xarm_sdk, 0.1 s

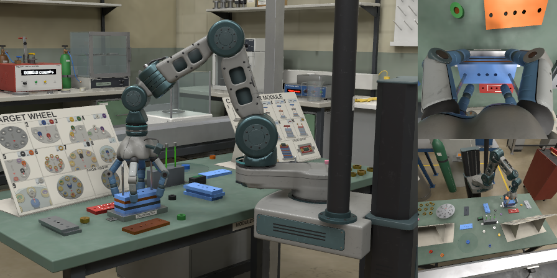R 495 226 925, 0 0 -100, 86 51 0, 101, tips 0 -60 157, 60 0 157, 0 60 157, -60 0 157. Base. Camera -549 1473 1342, 54 -83 -16, -84 -55 1
arm.set_servo_cartesian([495.0, 225.9, 924.7, -180.0, 0.1, 120.4])
arm.set_gripper_position(533)
arm.move_thumb(0.0, -59.7, 156.9)
arm.move_index(60.0, 0.0, 156.9)
arm.move_middle(0.0, 59.9, 157.1)
arm.move_ring(-60.0, 0.0, 157.3)
base.move(0.0, 0.0, 0.0)

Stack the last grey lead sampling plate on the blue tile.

arm.set_servo_cartesian([495.1, 226.0, 936.1, -179.9, 0.1, 120.5])
arm.move_thumb(0.0, -59.2, 157.8)
arm.move_index(59.5, 0.0, 156.9)
arm.move_middle(0.0, 60.0, 157.1)
arm.move_ring(-59.7, 0.0, 157.4)
base.move(0.1, 0.0, 0.0)
